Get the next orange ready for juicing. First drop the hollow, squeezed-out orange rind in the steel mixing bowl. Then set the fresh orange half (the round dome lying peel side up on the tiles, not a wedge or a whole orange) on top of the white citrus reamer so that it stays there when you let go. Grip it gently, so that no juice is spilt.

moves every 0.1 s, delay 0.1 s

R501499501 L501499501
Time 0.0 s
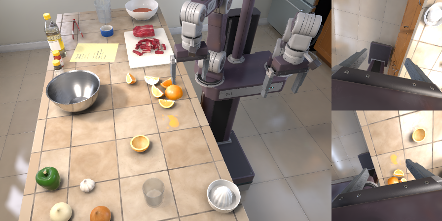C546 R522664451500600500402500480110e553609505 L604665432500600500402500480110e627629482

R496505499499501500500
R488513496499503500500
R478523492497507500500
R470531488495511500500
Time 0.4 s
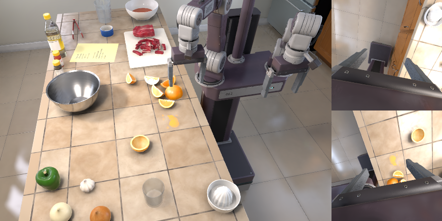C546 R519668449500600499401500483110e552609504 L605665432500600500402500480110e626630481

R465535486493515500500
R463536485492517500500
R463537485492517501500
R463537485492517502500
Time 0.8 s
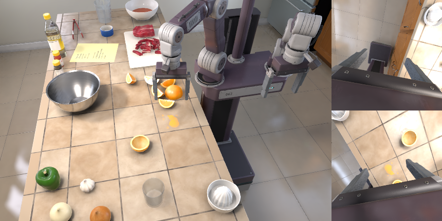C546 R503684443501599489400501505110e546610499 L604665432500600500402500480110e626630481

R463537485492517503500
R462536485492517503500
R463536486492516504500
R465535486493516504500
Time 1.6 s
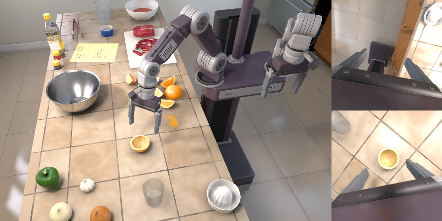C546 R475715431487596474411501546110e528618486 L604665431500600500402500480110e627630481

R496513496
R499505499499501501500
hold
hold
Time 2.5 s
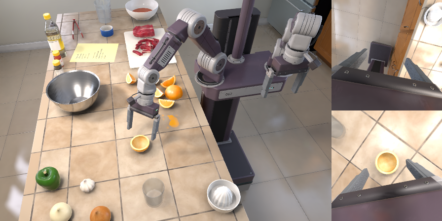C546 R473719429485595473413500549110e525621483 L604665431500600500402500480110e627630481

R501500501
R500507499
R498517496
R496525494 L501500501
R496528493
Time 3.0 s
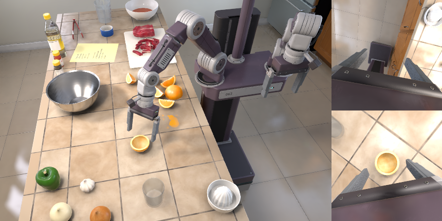C546 R473723428485595473413500549110e523623481 L605665432500600500402500480110e627630481

R496526493
R497521495
R499516497
R500511498
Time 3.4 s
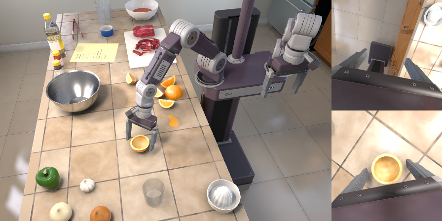C546 R471735425485595473413500549110e518629476 L604665431500600500402500480110e627629481

R500505499
R500501500
hold
hold
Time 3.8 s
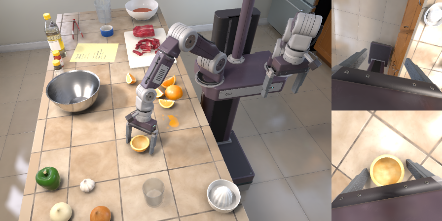C546 R470738424485595473413500549110e516631475 L605665431500600500402500480110e627629482

R501498501500500500460
hold
hold
hold
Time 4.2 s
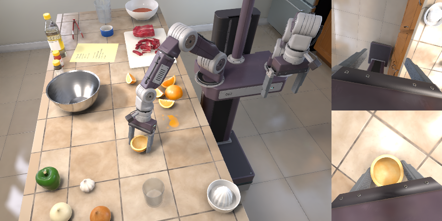C546 R470738424485595473413500549071e516631475 L605665431500600500402500480110e627629481

R501501502500500500497
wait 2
R501500501
hold
R501498501
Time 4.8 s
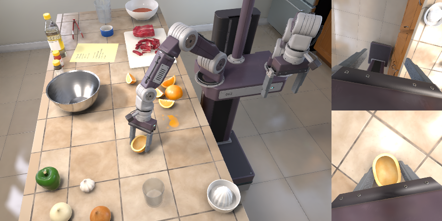C546 R470737424485595473413500549068e517631475 L605665431500600500402500480110e627629481

R501487501
R499474502
R492462508499502500500
R483457517498505501500
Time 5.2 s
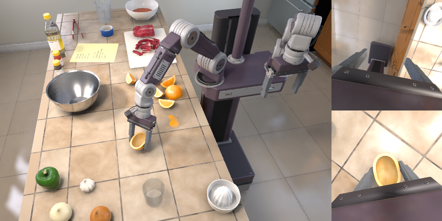C546 R469728425484595473413500550068e519626478 L604665431500600500402500480110e627629481

R472462527498509502500
R464472534497512502500
R460480537497513502500
R458483537497513502500
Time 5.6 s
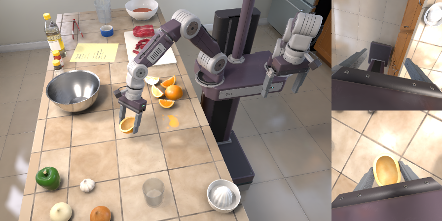C546 R457716436479593471421500561068e519623485 L605665432500600500402500480110e627629481

R458485538498514503500
R458485539498514504500
R459485539498514504500
R458485539498514504500
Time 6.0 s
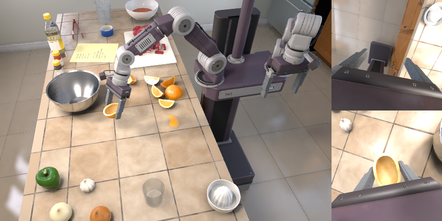C546 R439710452470591473434500575068e515623492 L604665431500600500402500480110e627629481

R458486539498514504500
R458486539498514504500
R458485539498514504500
R458485539498514505500
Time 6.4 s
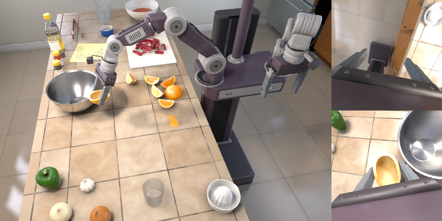C546 R420704468461589477450501587068e509627498 L604665432500600500402500480110e627629482

R458485539499514505500
R458486539499514505500
R457490539499514505500
R459497537499514505500
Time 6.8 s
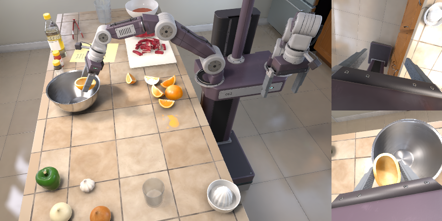C546 R402698485452586484469501595068e500635503 L604665432500600500402500480110e627629482

R466516531500513505500
R476533523500513505500
R486539513500511504500
R495537505500508503500
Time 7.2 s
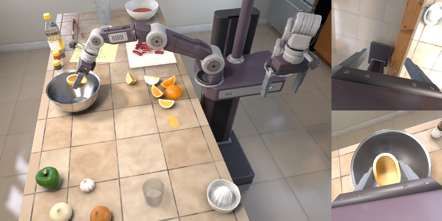C546 R389707497445583493487500599068e491648506 L604665432500600500402500480110e627629482

R500531501500504502500
R501523499500502502500
R501512499
R502504499
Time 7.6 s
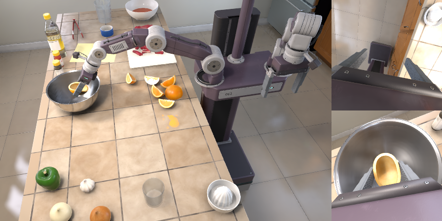C546 R388719498443582496493500600068e490650505 L604665432500600500402500480110e627629482

hold
hold
hold
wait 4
R501498499500500500537
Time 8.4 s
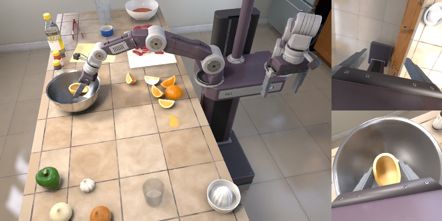C546 R388720498443582496493500600068e490650505 L604665432500600500402500480110e627629482

hold
R502499500
hold
hold
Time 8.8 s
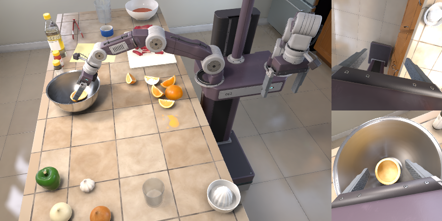C546 R388720498443582496493500600105e490650505 L604665432500600500402500480110e627629482

hold
R501492500
R501480500
R504467501500501498500
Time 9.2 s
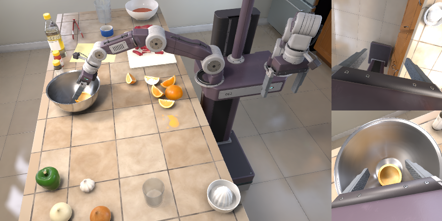C546 R388717498443582496493500600105e490650505 L604665432500600500402500480110e627629482

R509455502500503495500
R522456505500506492500
R539468508500508490500
R552483511500508489500
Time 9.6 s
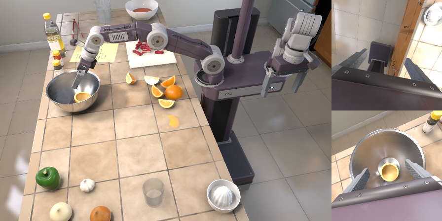C546 R394701499449586499499501600105e492647505 L604665432500600500402500480110e627629482

R559495512500508488500
R560504512500509488500
R560508512499509487500
R560510512498508487500
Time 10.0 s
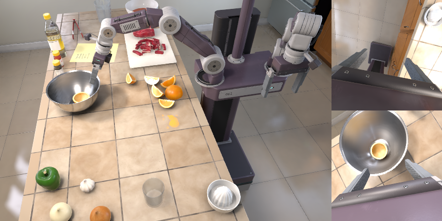C546 R421700504465594504513501599105e507627506 L605665432500600500402500480110e627629481

R560510511498508487500
R560509511498509487500
R560508511498509487500
R560509511497509488500
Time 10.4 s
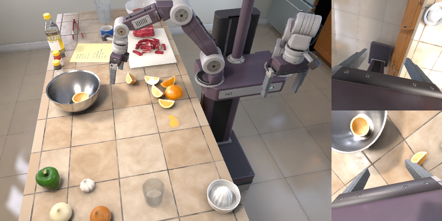C546 R442704508480598504524501597105e516620508 L604665432500600500402500480110e627629481

R560509511497509488500
R560509511497508488500
R559508510496508488500
R559508510495509488500
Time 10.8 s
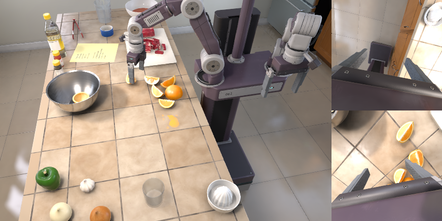C546 R466708513495600501535501594105e527615510 L605665432500600500402500480110e627629481

R560508510495509488500
R559508509495508488500
R557508508495508489500
R551510508496507490500
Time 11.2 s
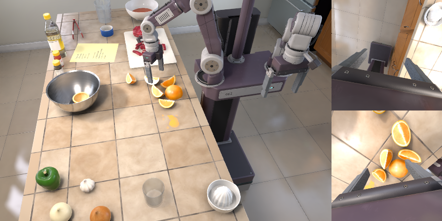C546 R490711517510599493547501588105e536611512 L605665432500600500402500480110e627630481

R543512506497506491500
R533514503498504494500
R521516501499502497500
R512513500499501498500
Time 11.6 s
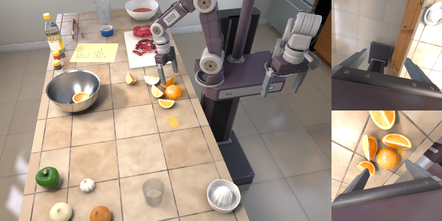C546 R506717518519597487554501584105e541610513 L604665432500600500402500480110e626630481

R506506500
hold
hold
hold
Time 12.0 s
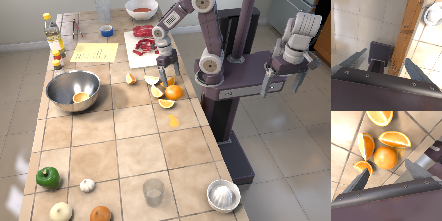C546 R508720519520597486554501584105e540611514 L604665432500600500402500480110e626630481

R503509499500500500497
R504519498
R505526497
R506528496
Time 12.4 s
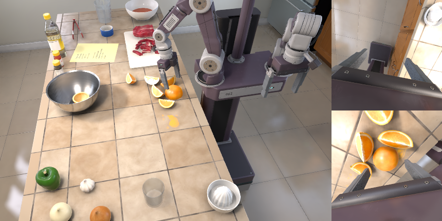C546 R509725518521597486554500584102e537611515 L605665432500600500402500480110e627630481

R506525497
R506520498
R504515499
R503510499
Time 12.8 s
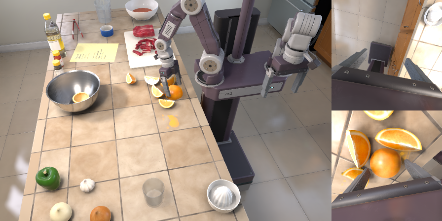C546 R511736517521597486554500584102e529614517 L604665432500600500402500480110e627629481

R502504499
R501501500
hold
hold
R501499500501500500497
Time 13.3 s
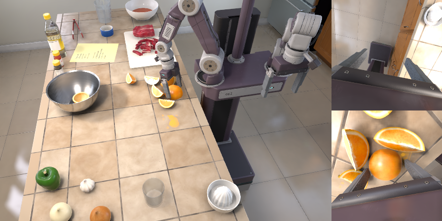C546 R511738516520597486554501584102e526615518 L604665432500600500402500480110e627629481

hold
R501499500500500500500
R501499500499500500497
hold
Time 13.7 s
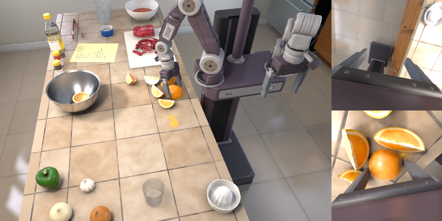C546 R511738516520597487554500584096e526615517 L604665432500600500402500480110e627629481

R501499500500500500497
hold
R501500500500500500497
hold
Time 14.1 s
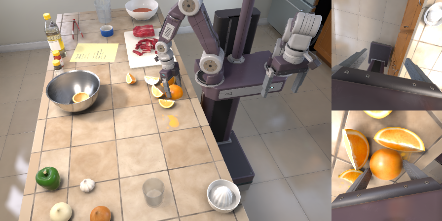C546 R511738516521597487554500584091e526615517 L604665432500600500402500480110e627629481

R501499500500500500497
hold
R501500500500500500497
hold
R501499500500500501497
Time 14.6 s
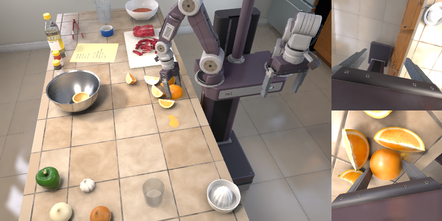C546 R511738516521597487554500584089e526615517 L604665432500600500402500480110e627629481

hold
R501500500500500500497
hold
R501499500500500500497
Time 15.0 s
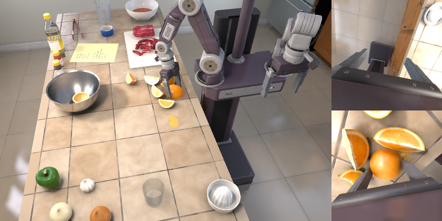C546 R511738516520597487554500584088e526615517 L604665432500600500402500480110e627629481

hold
R501495500
R501490500
R501486500500500500497
R501484500
